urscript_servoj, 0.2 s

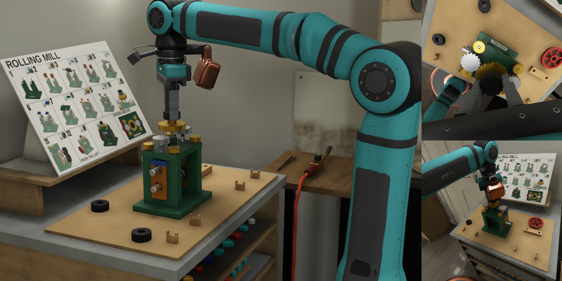R joints 21 -9 95 0 93 123, 530 -181 238, 0 0 -100, 59 -81 0, 37. Camera -54 1172 576, 33 -91 -27, -94 -34 0
servoj([0.3703, -0.1495, 1.6596, 0.0027, 1.6283, 2.1452])
rq_move(170)

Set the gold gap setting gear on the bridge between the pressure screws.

servoj([0.3701, -0.1511, 1.6725, 0.0027, 1.6175, 2.1478])
rq_move(193)
